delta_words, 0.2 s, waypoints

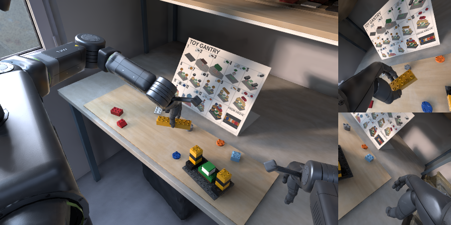R 348 616 397, 0 100 0, 38 0 92, 54, tips 14 12 124, 23 80 125, 6 81 125, -10 40 66, -22 39 59. L 20 582 668, 0 100 1, -26 1 -97, 26, tips 15 -25 124, 23 -66 125, 6 -66 125, -10 -42 56, -22 -41 52. Base. Camera 705, 0 63 78, 100 0 0

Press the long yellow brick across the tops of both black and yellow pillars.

R down 1 close 1t500500500i500500500m500500500r500500500l500500500 L right 27 up 9 near 40 cw 10 close 14t502475492i499513496m499512495r500500500l501501501 B500500500
